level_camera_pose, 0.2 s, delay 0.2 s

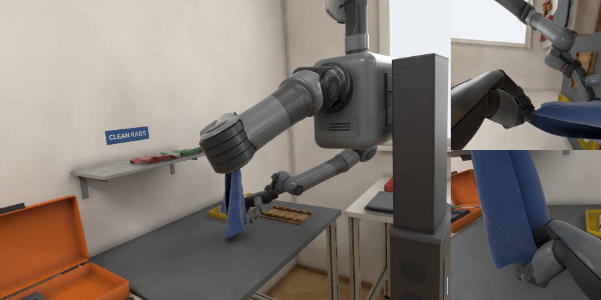R 49 424 1135, -37 67 -65, -86 1 51, 24, tips 17 27 124, 25 67 124, 6 67 124, -14 68 121. L 21 187 1142, -18 64 75, -87 25 -42, 0, tips 13 -40 124, 24 -51 124, 6 -51 126, -13 -48 121. Base. Camera 502, -1 13 99, 100 8 0
R512606534463567435414501551024t500500500i500500500m500500500r500500500 L505547536482564575413525458000t500500500i500500500m500500500r500500500 B500500500

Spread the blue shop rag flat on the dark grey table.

R512606535463567435414501551009t500509500i500493500m500491500r501490500 Lt507468485i498517492m500513494
